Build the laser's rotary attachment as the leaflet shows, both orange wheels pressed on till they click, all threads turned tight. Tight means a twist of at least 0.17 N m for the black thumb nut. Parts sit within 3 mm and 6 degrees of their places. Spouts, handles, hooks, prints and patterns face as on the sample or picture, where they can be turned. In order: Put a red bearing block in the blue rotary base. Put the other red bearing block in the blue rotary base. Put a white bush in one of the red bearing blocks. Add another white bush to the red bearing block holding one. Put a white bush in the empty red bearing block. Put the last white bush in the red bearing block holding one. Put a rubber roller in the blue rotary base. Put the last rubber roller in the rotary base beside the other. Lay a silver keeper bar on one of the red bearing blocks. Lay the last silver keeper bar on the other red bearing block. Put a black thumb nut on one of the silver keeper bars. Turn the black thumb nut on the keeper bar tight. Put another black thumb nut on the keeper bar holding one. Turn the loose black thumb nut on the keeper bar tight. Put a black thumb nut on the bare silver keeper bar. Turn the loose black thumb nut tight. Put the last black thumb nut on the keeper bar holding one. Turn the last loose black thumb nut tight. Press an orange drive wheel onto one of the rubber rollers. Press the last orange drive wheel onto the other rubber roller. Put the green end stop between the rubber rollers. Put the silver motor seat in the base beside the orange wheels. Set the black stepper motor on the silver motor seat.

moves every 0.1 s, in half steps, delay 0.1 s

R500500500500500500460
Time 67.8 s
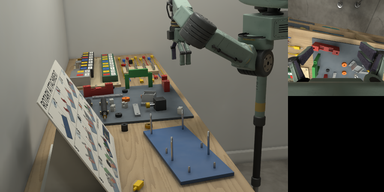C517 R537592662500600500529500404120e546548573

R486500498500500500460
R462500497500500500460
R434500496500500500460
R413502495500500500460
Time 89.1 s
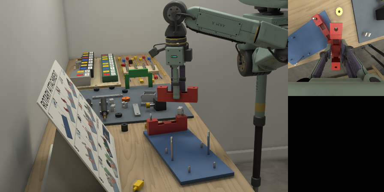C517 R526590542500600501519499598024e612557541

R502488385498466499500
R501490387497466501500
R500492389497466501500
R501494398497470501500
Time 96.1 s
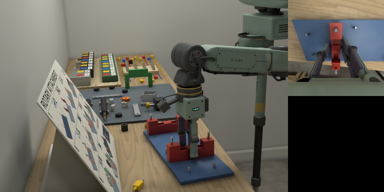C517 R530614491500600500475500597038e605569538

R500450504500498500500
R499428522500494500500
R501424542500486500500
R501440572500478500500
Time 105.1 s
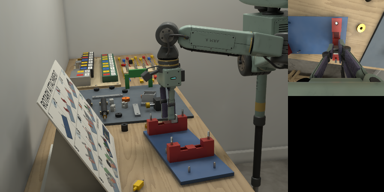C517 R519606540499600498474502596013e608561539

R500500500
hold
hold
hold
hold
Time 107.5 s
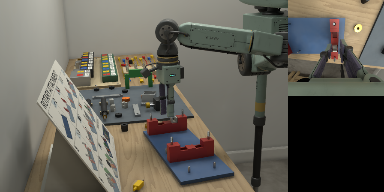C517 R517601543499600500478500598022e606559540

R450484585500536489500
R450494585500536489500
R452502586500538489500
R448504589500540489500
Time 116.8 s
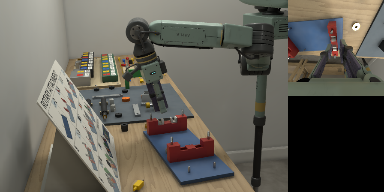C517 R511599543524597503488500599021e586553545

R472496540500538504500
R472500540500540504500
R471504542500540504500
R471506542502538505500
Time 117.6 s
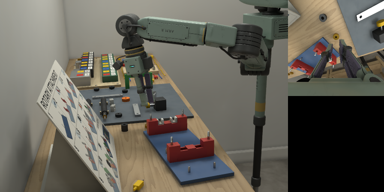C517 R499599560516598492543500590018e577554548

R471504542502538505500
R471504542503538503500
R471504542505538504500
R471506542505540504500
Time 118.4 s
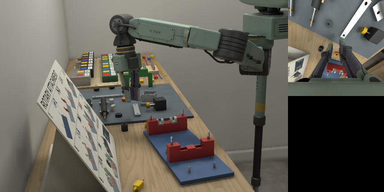C517 R487601577505599491585500553018e567558551

R473504543506540502500
R472504540506538502500
R472504540504538502500
R471504542504538502500
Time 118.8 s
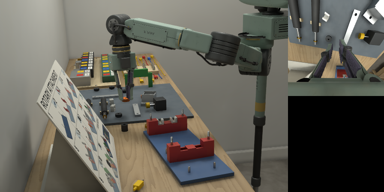C517 R481602586502600494596500527018e561560554

R470506544506540502500
R471506542506538501500
R473508543506538501500
R473512543504538500500
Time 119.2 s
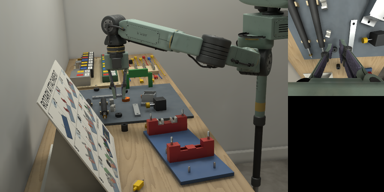C517 R475603595500600497600500499018e554562558

R474518539504536500500
R478526530504530500500
R485530520502520501500
R493522510
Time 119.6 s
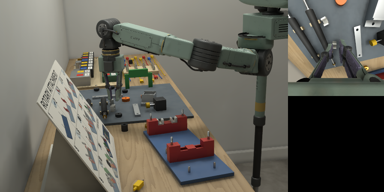C517 R471608601500600500597500478018e549566561

R498510506500504500500
R500500500
hold
hold
hold
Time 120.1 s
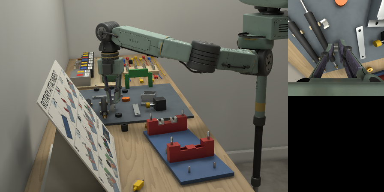C517 R470609602500600500597500476018e549567561

R500502500
R500508500
R500512500500498500500
R500512500
R500510500
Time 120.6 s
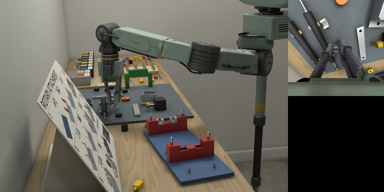C517 R470611602500600500597500477018e549567561

R500508500
R500508500
R500510500
R500508500
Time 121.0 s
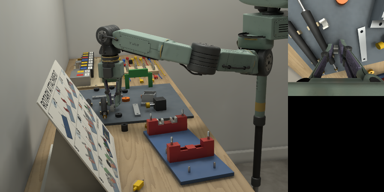C517 R470613602500600500597500477018e549568560

hold
hold
R500500500500500500491
hold
hold
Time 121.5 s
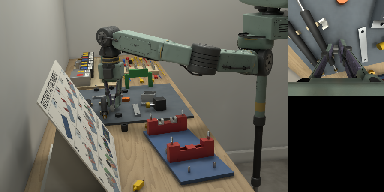C517 R470614602500600500597500477015e549569560

hold
hold
hold
R500500500500500500495
hold
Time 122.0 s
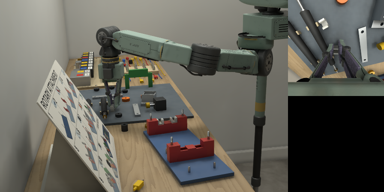C517 R470614602500600500597500477013e549569560

hold
R500474500
R502448496
R511424481500490500500
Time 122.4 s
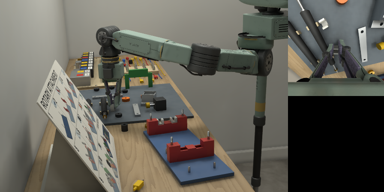C517 R470610602500600500597500477013e549566561

R520420463500480500500
R532436442500470500500
R538460432500464500500
R540482428500460500500
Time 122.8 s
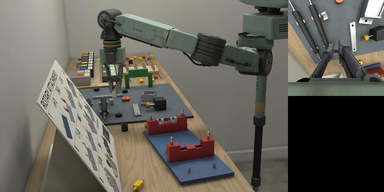C517 R475596593500600500600500493013e556559557

R540490428501460498500
R541494426501460498500
R541494426500462500500
R540496428500462500500
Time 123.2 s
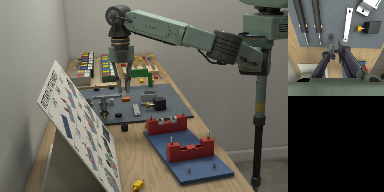C517 R484594578500600500598500521013e568558550

R540496428500462500500
R540496428498460499500
R540494428498460499500
R540494428501462498500
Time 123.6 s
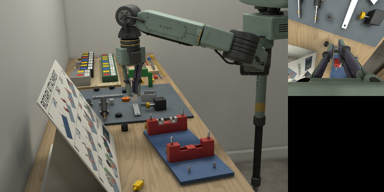C517 R492593562499600500588501548013e579557546

R541496426501462498500
R539496425500462500500
R539496425498460499500
R541496426500460500500
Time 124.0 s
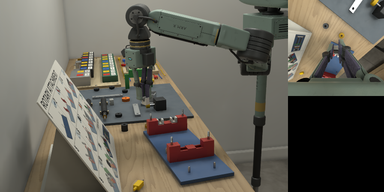C517 R501592547500600500571500571013e588557543

R539496430500462500500
R541496426498460499500
R541496426498460499500
R541496426498460499500
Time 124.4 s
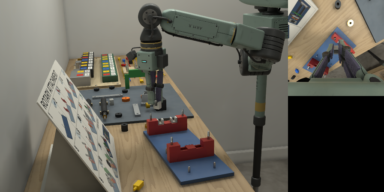C517 R509591532500600500548500588013e596556542

R540494428500462500500
R541494426500460500500
R541496426500460500500
R540498428498462499500
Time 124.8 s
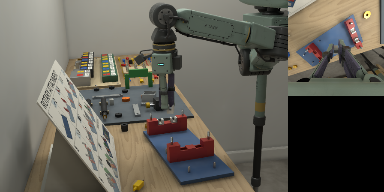C517 R518590516500600501521499598013e601556542

R540498428498462499500
R540502428498462499500
R538510432498464499500
R532520442498470499500
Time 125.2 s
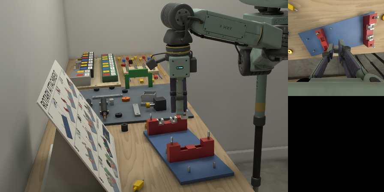C517 R526590501500600500493500600013e602556541

R527526453500474500500
R518536469500482500500
R511542479499488502500
R505546489
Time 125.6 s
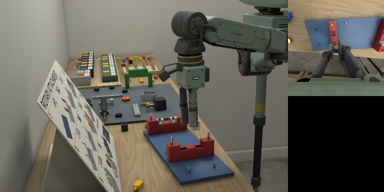C517 R531596492500600500477500597013e604559540

R502540496
R500524500
R500508500
hold
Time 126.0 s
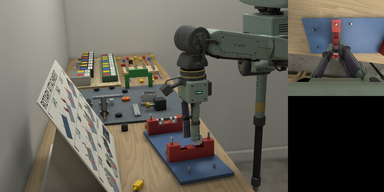C517 R531603491500600500475500597013e606562539

hold
R499502502
R501504503
R504506502
R502508501
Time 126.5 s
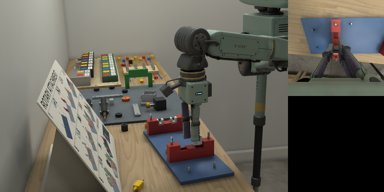C517 R532604492499600500475500597013e607562539

R500512500
R500512500
R500512500
R500512500
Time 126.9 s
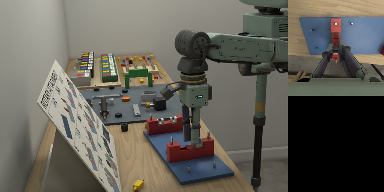C517 R532606492499600500475500597013e607563539

R500510500
hold
hold
R500500500500500500510
R500500500500500500508
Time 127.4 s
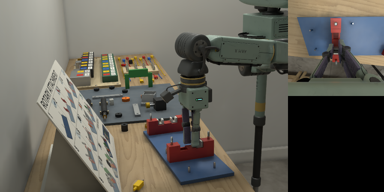C517 R532607492499600500475500597013e607564539

hold
hold
R500496500
R499474502
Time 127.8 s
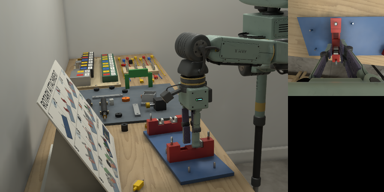C517 R532607492499600500475500597021e607564539

R497448507501502498500
R485432530499510497500
R471430557499520497497
R458448582498530495500
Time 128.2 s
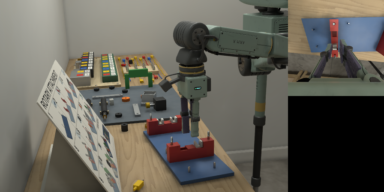C517 R530597496500600500480500598021e604557541

R452472595499534493500
R448494600499536493500
R450504600499538493500
R448508604499538493500e466504503
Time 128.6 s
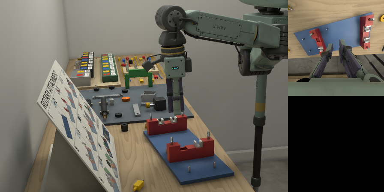C517 R520592515505600497505502600018e600554542

R449510602498536495500
R447512601498536495500
R448510600498538495500
R447510601498538495500
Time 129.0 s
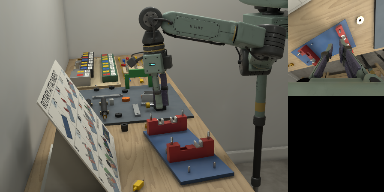C517 R509594537508599493532504595018e590554544

R448510600498536495500
R447510601497536497500
R450510600497536497500
R450510600495538496500
